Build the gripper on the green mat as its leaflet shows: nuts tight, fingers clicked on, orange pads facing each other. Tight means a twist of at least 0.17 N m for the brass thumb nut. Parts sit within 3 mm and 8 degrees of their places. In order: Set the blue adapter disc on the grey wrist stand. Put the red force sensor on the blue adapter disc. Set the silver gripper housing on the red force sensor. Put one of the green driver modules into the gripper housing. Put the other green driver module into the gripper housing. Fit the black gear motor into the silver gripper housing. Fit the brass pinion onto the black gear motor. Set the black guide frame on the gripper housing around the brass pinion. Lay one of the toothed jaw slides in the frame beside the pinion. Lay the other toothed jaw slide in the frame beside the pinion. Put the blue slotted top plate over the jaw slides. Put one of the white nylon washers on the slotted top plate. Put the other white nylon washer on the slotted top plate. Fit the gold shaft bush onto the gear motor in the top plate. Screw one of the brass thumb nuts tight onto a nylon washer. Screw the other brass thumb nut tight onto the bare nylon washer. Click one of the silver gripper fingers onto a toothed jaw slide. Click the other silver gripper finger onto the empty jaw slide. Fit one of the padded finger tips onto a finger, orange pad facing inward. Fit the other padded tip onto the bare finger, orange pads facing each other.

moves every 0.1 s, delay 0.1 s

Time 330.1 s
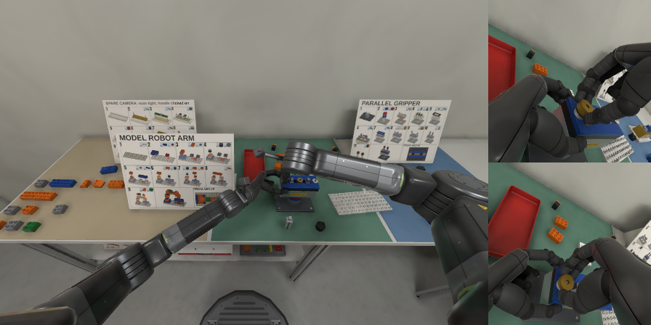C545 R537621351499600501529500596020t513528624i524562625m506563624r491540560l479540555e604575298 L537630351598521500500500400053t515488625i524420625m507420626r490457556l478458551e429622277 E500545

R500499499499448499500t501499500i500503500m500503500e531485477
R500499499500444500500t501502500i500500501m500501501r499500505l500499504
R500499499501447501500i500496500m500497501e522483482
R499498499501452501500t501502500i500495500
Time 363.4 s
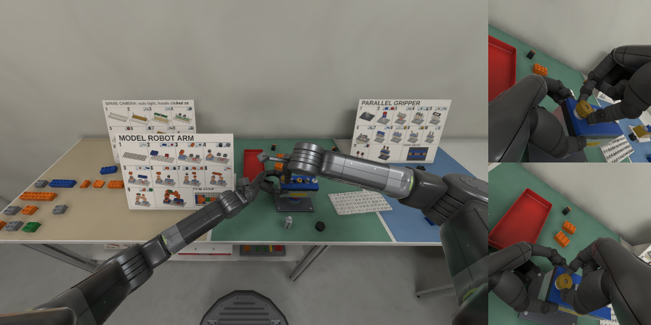C546 R537621350500600500517500599008t511531623i517561625m506545562r490543556l478542551e606575295 L536630350598521500500500400051t515487625i524421625m506421626r490457556l478458551e428622277 E500545

R496498498500504500500
R498499499500500500500 L499499499
Ri507466482
hold
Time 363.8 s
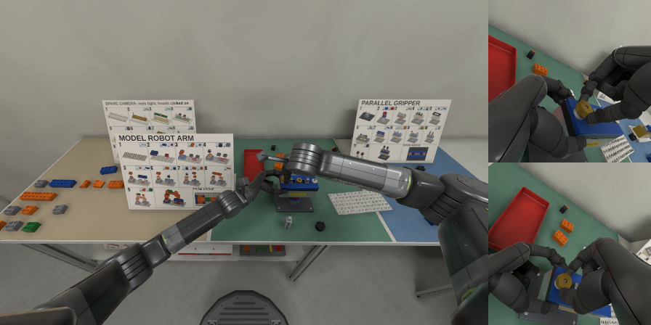C545 R537621350500600500519500598008t513530624i516561625m506545562r490543556l478542551e606576296 L536630351598521500500500400051t515487625i524421625m506421626r490457556l478458551e428622277 E500545

Rt512538480i507469484
R494496502t498531484i505477486 L503495497t501460488i498528494m501521494
Rt499530485i505478487
R495496501t497524489i503484491m500500502r500500501l500500501 Lt501459487m501522493
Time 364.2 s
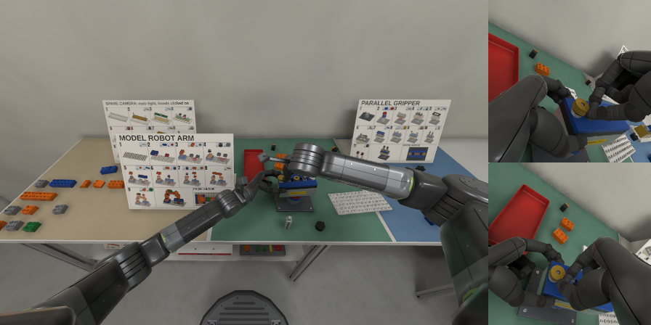C545 R538622350500600499519500598000t522539622i518547620m506545562r490543556l478542551e606576295 L535631351598522500500498400051t517485624i523419625m506420626r490457556l478458551e427621278 E500545

R496496500t495510497i500499499m500497504r500497503l501499503
R496495500t494496502i498513504m500499509r500498506l501498507
R497495500t494493502i497515504m500499506r500498509l500498505
R497494500i498514504l500499503 Lt500459487
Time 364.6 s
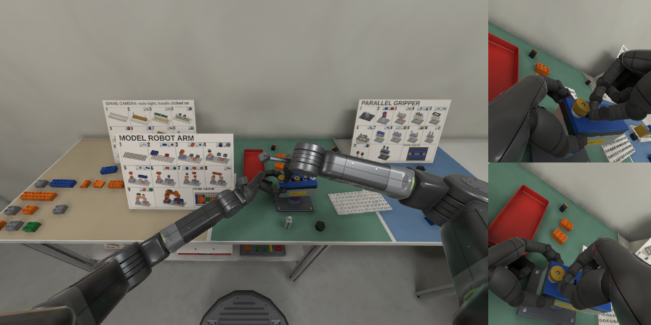C545 R538621350500600500519500598000t518537623i517551622m506543569r490540560l479540555e607575295 L535631351598522500500498400051t517485624i523419625m506420626r490457556l478458551e427621278 E500545

R498493499i498514504m500500502l500500502
R498493500i497515504m500500502 L502496497
R498494499t500499500i498513503m500500502
R499494498t500495500i499510500m500500502l501500501
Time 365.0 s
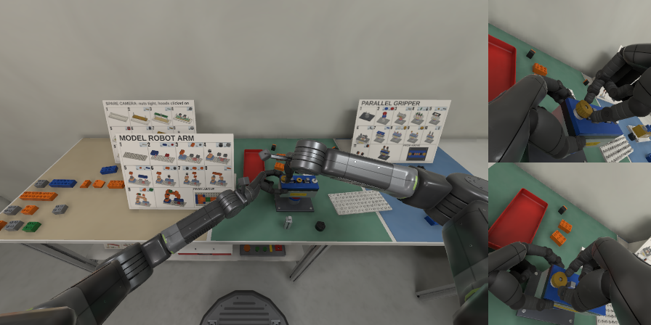C545 R538619350500600500519500598008t515532624i515566626m506544572r490540566l478540558e607575295 L536630351598521500500499400051t515486624i524420625m507420626r490457556l478458551e428622278 E500545

R499492498t500499500i500499499m500500502 Lt503459488i498525494m499520494
R499491499t500494500i501500499 Lt503460489
R498490501t500494500i501500499l500500501
R496490501t500494500
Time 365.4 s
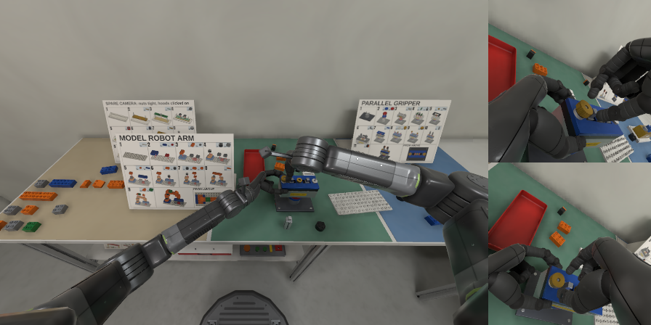C545 R538616350500600500518500598014t515528624i515569626m506543574r490540566l479539559e607574295 L536630351598521500500500400051t515487625i524420625m507421626r490457556l478458551e428622277 E500545

R495491502 Lt503460489i497524495m500519495
R496494501
hold
hold
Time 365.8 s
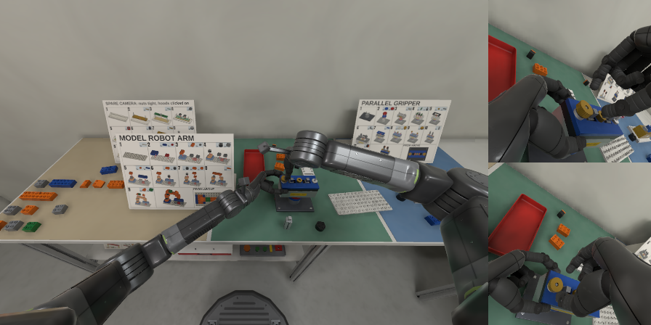C545 R537614351500600500518500598019t515523624i515571625m506544574r490540566l478539559e606573297 L536630351598521500500500400051t515487625i523421625m507421626r490457556l478458551e428622277 E500545

R497499499501493500500 Lt503459488m499519495
R495499498501487499500
R496501498500482499500
R498502499500481500500
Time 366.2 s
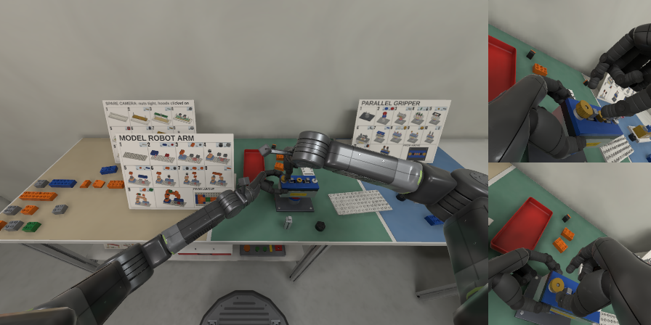C545 R536614350500600501507499600019t515523624i516571625m506544574r490540566l478539559e607572296 L536630351598521500500500400051t515487625i523421625m507421626r490457556l478458551e428622277 E500545

R499504499500480500500
R499506499500480500500e513496489
R499508499500481500500
R500508499500484501500
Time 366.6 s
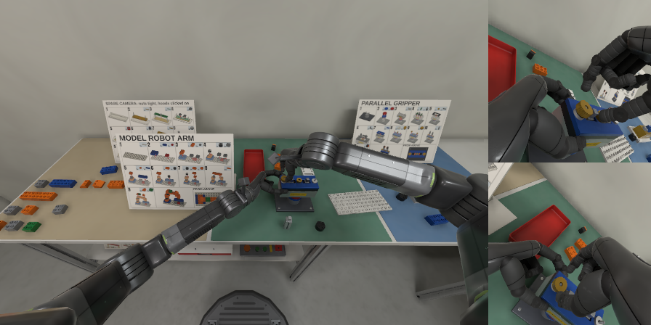C545 R536617351501600500480500598019t515523624i516571625m506544574r490540566l478539559e611572292 L536630351598521500500500400051t515487625i523421625m507421626r490457556l478458551e428622277 E500545

R499508498500490501500
R499508499
R498506499
R498504499
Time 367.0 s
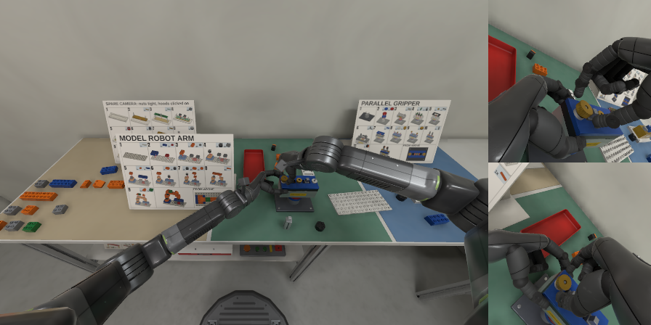C545 R536620351500600500469500595019t515523624i516571625m506544574r490540566l478539559e614572290 L536630351598521500500500400051t515487625i523421625m507421626r490457556l478458551e428622277 E500545

R498502499
hold
R499499499
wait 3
Rt500503500i499499500
Rt500505500i499496500
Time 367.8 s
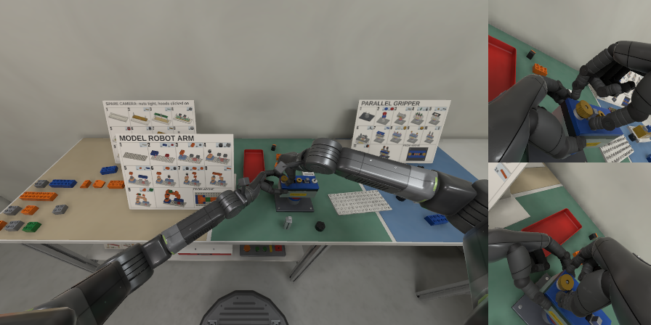C545 R536621351500600500469500595019t515523624i515571625m506544574r490540566l478539559e614573290 L536630351598521500500500400051t515487625i523421625m507421626r490457556l478458551e428622277 E500545

Rt500505500i500496500
Rt500504500i500496500
Rt500504500i500496500
Rt500499500i500496500
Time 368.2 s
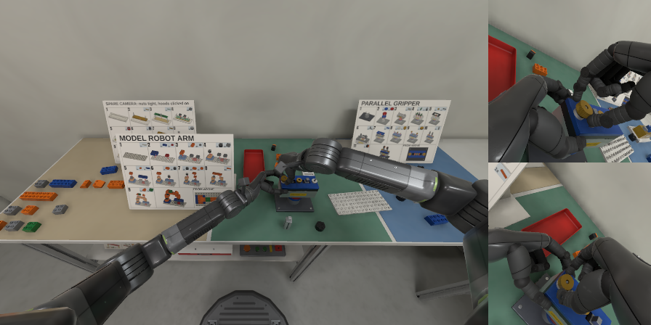C545 R536621351500600500469500595012t515528624i515567625m506544574r490540566l478539559e614573290 L536630351598521500500500400051t515487625i523421625m507421626r490457556l478458551e428622277 E500545

Ri500496500
Rt501507498i501494498 Lt504458487i499525494m499520494
R499499499t502524493i503479493m500500498r500501498l500500498
Rt504537485i506467484m500500497r500500497
Rt505540481i508464480m500500497l501500497
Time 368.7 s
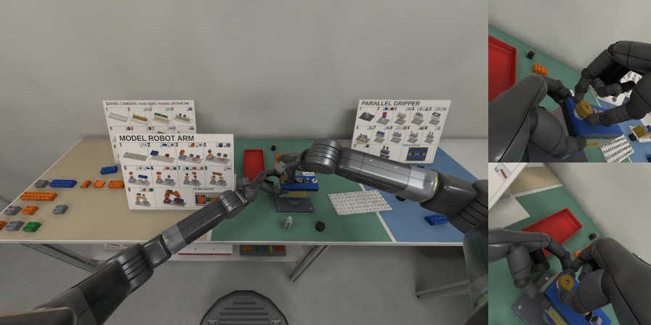C545 R536621351500600500469500595009t515529624i515563625m506544573r490540565l478539558e614573290 L536631351598521500500500400051t515487625i524421625m507421626r490457556l478458551e428622277 E500545

Rt505540481i508463480m500500497r500500497
Rm500500497r500500497l501501498 Lt503459488i498524495
Rm500500497l501501498
Rt506540480m500500497r500500497l500500498
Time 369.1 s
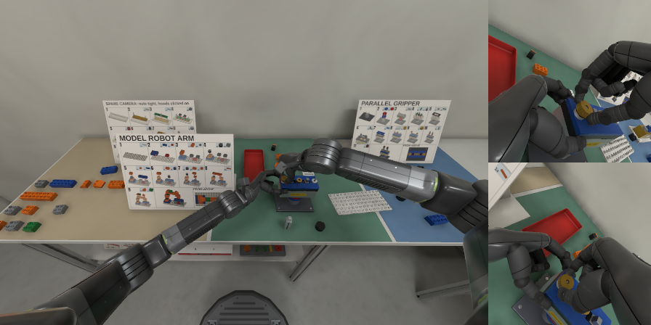C545 R536621351500600500469500595008t515530624i515562625m507544569r490540562l479540556e614573290 L536631351598521500500500400051t515487625i524421625m507421626r490457556l478458551e428622277 E500545

Rm500500497l500500498
hold
Rm500500497r500501497l500501498
hold
hold
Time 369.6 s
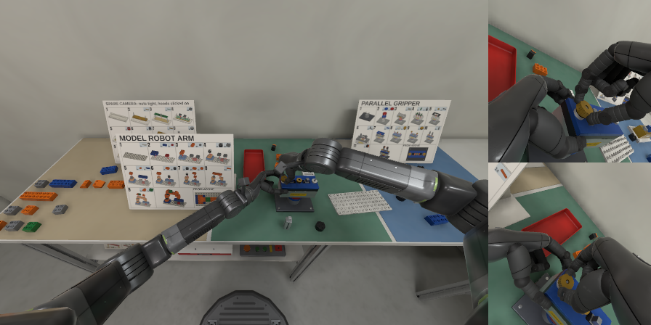C545 R536621351500600500469500595008t515530624i515563625m507544565r490540558l478541553e614573290 L536631351598521500500500400051t515487625i524421625m507421626r490457556l478458551e428622277 E500545

R499499499500503500500m500501498r500501499l500501499
R499499499500506500500
R499498499500508499500
R499498499500508499500r499501499
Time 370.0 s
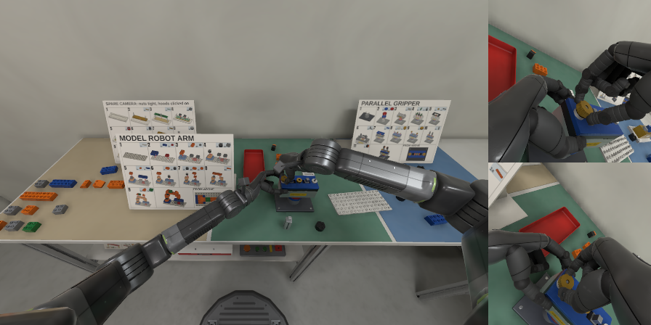C545 R536621351500600500473500596008t514530624i515563625m507545563r490541557l478542551e613573290 L536631351598521500500500400051t515487625i524421625m507421626r490457556l478458551e428622277 E500545

R499499500501508500500
R500499499501508500500
R500498499500508500500
R500499499500507499500
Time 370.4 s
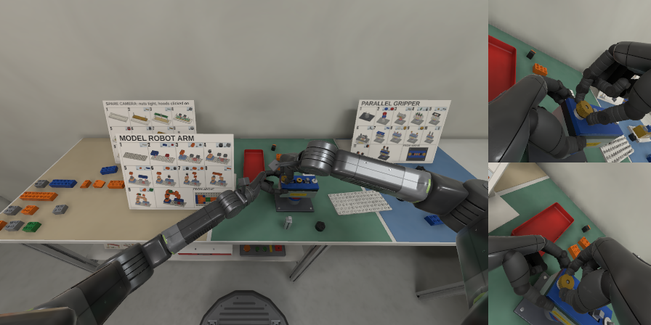C545 R536621351500600501484499599008t512531624i516563625m507545562r489542556l478542551e612574291 L536631351598521500500500400051t515487625i524421625m507421626r490457556l478458551e428622277 E500545

R500499500500506499500 Lt504460489m499519495
R500498499500504500500t511539480r500501500
R500498499500503500500
R500499499500503500500
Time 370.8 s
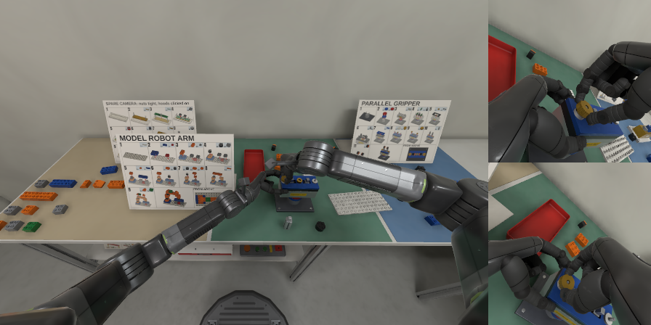C545 R536621350500600500490500600008t511531624i516563625m507545562r490543556l478542551e611575292 L536631351598521500500500400051t515487625i524421625m506421626r490457556l478458551e429622277 E500545

R500499499500503499500
R500498499500503499500
Rt512540480i507464481
hold
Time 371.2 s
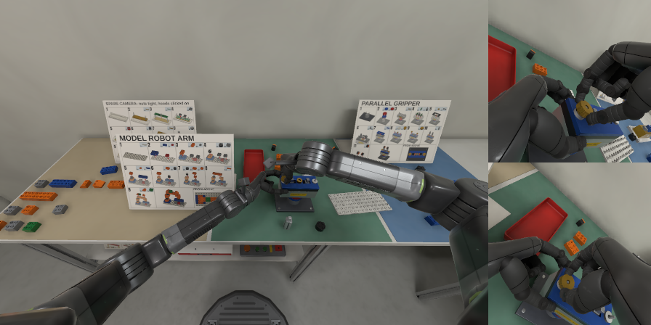C545 R536621350500600500494500600008t511531624i516563625m507545562r490543556l478542551e610575292 L536631351598521500500500400051t515487625i524421625m506421626r490457556l478458551e428622277 E500545

hold
R500499499500503500500t513540480
R500499499500505500500
R500499499500506500500
R500499499500506500500t514540479
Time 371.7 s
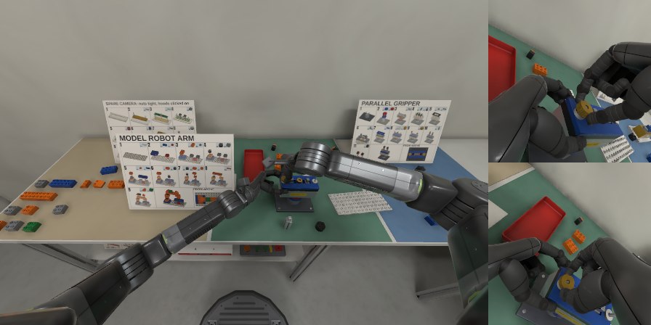C545 R536621350500600500497500600008t511531624i516563625m507545562r490543556l478542551e610576293 L536631351598521500500500400051t515487625i524421625m506421626r490457556l478458551e428622277 E500545

R500499499500506500500
R499499499500500500500 L499499499
hold
hold
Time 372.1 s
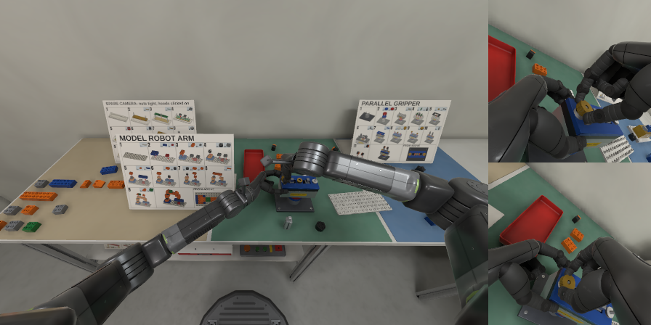C545 R536621350500600501500499600007t517531624i516562625m507545562r490543556l478542551e609576293 L537631351598521500500500400051t515487625i524421625m506421626r490457556l478458551e429622277 E500545

Rt508538480
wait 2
R500499499500499500500
R500498499500496500500t507537482i507466482
R501498499500494500500t503519494i502482494
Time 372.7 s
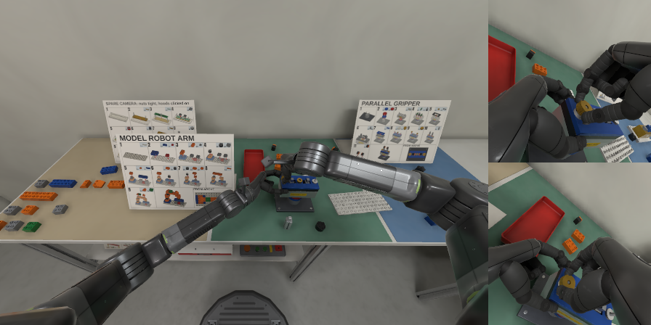C545 R536621351499600501498499600007t518532624i516562625m507545562r490543556l478542551e609576293 L536631351598521500500500400051t515487625i524421625m506421626r490457556l478458551e429622278 E500545

R501498499500493500500t499500500i501500500 Lt504459488m499520494
R500499499500494499500t500499500i501501500
R500499499500496499500t499499500i500502500
R499499499500497500500t500499500i500502500
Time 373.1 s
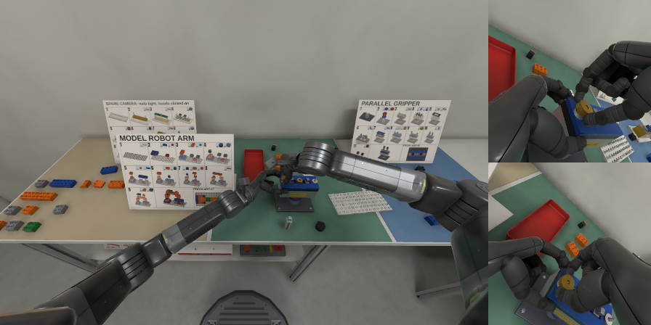C545 R536621351500600500489500599011t518529624i516564625m507545562r490543556l478542551e611576292 L536631351598521500500500400051t515487625i524421625m506421626r490457556l478458551e429622278 E500545

Rt499498499i500503500
Rt498492499i500507500m500499505r500498504l500500502
Rt497492500i499506500m500498507r500499504l501498505
Rt497495500i499503500m500498508r501497504l500499503
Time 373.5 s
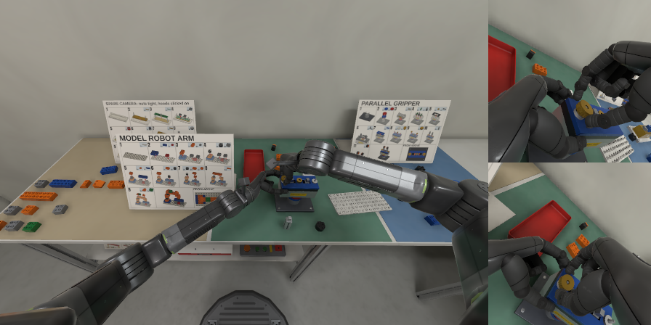C545 R536621351500600500488500599018t517524624i516570625m507544565r490542558l478542552e611575292 L536631351598521500500500400051t515487625i524421625m506421626r490457556l478458551e428622278 E500545

R499498498t498499501m500500506r500499505l501498505
R499494498t499501500m499501505r500499505
R499488499r500501503
R499482499t500501500r500500502l500500502
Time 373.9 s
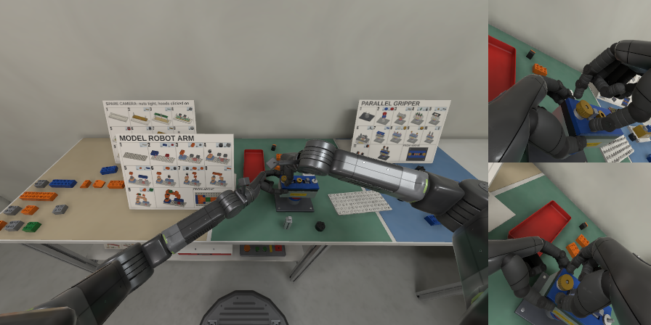C545 R536620350500600500488500599021t515522624i515571625m506543573r490540564l479539558e611575292 L536631351598521500500500400051t515487625i524421625m506421626r490457556l478458551e428622278 E500545

R499478499m500500501
R499476499r500500501
R499478499r500500501 Lt503470494i498517497m500514497
R499486499 Lt501491499i500505499m500504499
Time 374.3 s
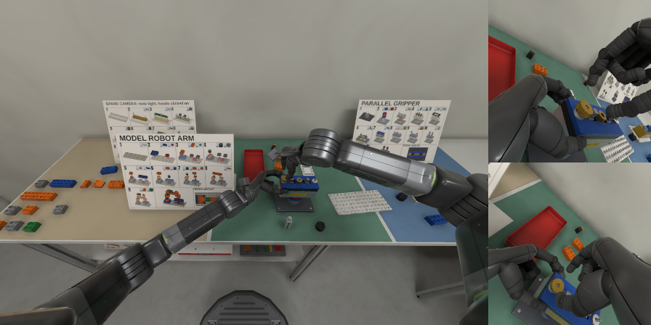C545 R536612351500600501488499599020t515522624i515571625m506543574r490540566l478539559e611572292 L536631351598521500500500400051t515487625i524421625m506421626r490457556l478458551e428622278 E500545

Lt500501500i500499500m500499500
Lt500501500i500499500m500499500
Lt500501500i500498500m500498500
Lt500501500i500498500m500498500
Lt500506499i500494500m500494500r500501502l500501501
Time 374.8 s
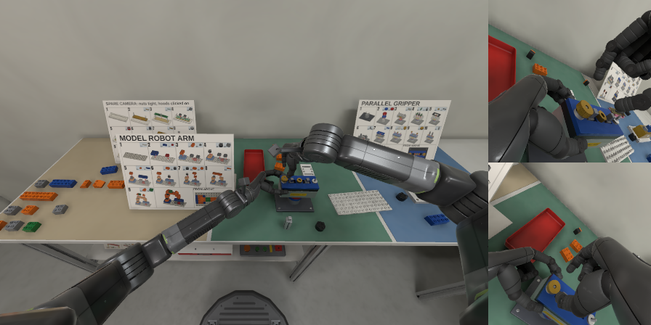C545 R536610351500600500488500599020t515522624i515571625m506543574r490540566l478539560e611571293 L536631351598521500500500400057t515490625i524418625m507418626r490457556l478458551e429622277 E500545

Lt500510499i500489500m500490500r500501504l501501504
Li500489500m500489500r500502507l501501503
Lt500505500i500494500m500494499l501501505
Li499500500r500501503
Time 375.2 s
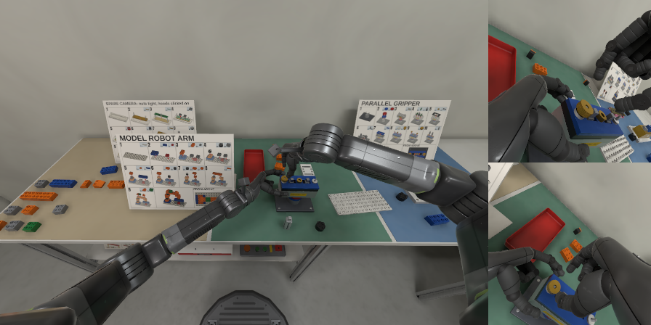C545 R536610351500600500488500599020t515522624i515571625m506543574r490540566l478539560e611571293 L536631351598521500500500400077t515499624i524407625m507408626r490459561l478460554e429622277 E500545

Lt500500501i500502500r500500502l500500503
L498498499r500500502l500500502
L493497499t500499500
L487496499r500500502l500500501
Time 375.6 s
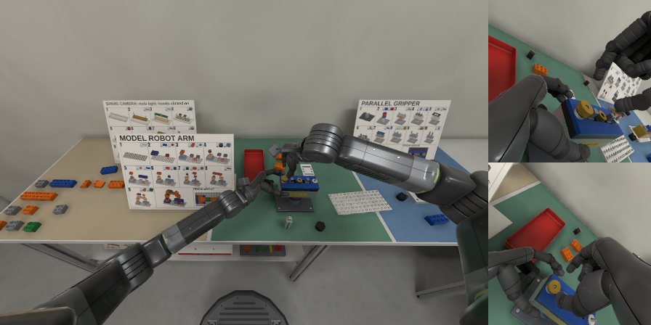C545 R536610351500600500488500599020t515522624i515571625m506543574r490540566l478539560e611571293 L536630351598521500500500400077t515499625i524408625m507407625r490460564l478460558e428622277 E500545

L480493499l500500501
L476491497
L476489491
L479488482l501501501
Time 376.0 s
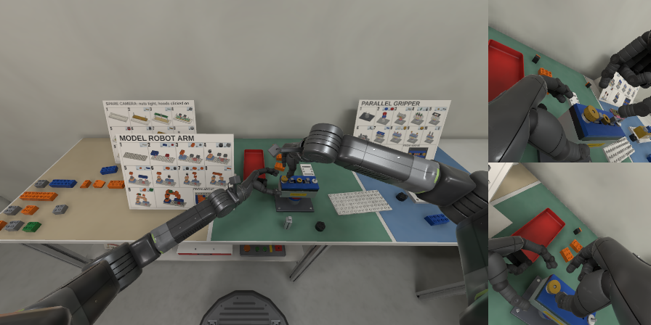C545 R536610351500600500488500599020t515522624i515571625m506543574r490540566l478539560e611571293 L528628350598522500500500400076t515499624i524408625m507407625r490460566l478460559e422620277 E500545

L484485472
L488485469
L494489479
L498495491
